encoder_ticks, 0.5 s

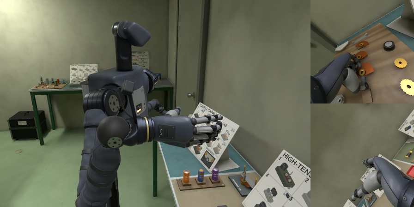R joints 13 36 44 129 91 -77 74, 423 -315 510, 32 95 -4, 95 -32 -1, 96, tips 15 -12 123, 21 106 124, 4 106 125, -13 107 122, -28 104 102. L joints -31 14 81 84 65 -67 -45, 82 669 8, 11 -7 -99, -80 -60 -5, 16, tips 17 -25 106, 17 -69 107, 7 -44 74, -10 -40 66, -22 -39 60. Torso joints 837. Base. Camera 489 -833 711, -32 89 -32, 94 33 0
2192,2459,2553,3521,3083,1170,2895,96,15,-12,123,21,106,124,4,106,125,-13,107,122,-28,104,102,1699,2212,2967,3006,2788,1281,1539,16,17,-25,106,17,-69,107,7,-44,74,-10,-40,66,-22,-39,60,837,0,0,2048

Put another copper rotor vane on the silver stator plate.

2192,2459,2553,3521,3083,1171,2895,96,15,-12,123,21,106,124,4,106,125,-13,107,122,-28,104,102,1701,2212,2965,2999,2788,1286,1532,10,18,-29,106,18,-65,107,7,-44,74,-10,-40,65,-21,-39,59,837,0,0,2048
